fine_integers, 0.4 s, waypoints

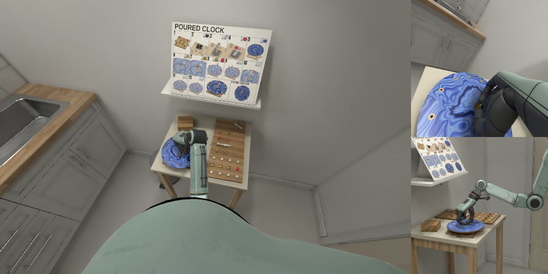R 622 -38 43, 4 2 -100, 90 43 4, 5, tips 22 38 128, 25 70 130, 8 53 77, -13 50 70. Base. Head -17 53. Camera 101 -22 822, 58 -18 -80, -30 -96 0
62230,-3794,4261,16717,26358,573,452,2187,3777,12809,2470,7023,12977,821,5254,7721,-1333,5006,6974,0,0,0,-2995,9201

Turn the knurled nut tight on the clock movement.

62057,-3933,4180,22990,20929,518,0,2323,4402,12608,2548,6548,12784,820,5345,7616,-1333,5098,6772,-3,0,-3,-2984,9200
